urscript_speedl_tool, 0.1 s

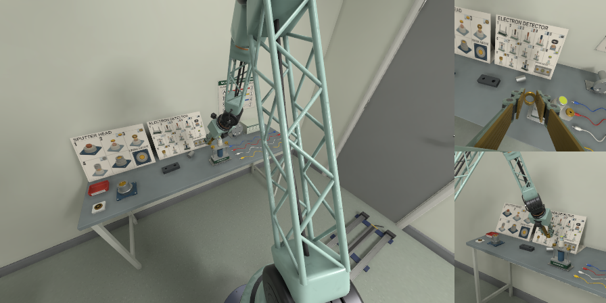R -119 546 846, -42 75 50, 77 1 64, 31. Base. Camera 776, 0 61 80, 100 0 0

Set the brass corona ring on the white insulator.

speedl(in_tool([0.088, 0.191, -0.076, -0.14, 0.00, 0.15]), a=5)
rq_move(254)
set_base([0.000, 0.000, 0.00])
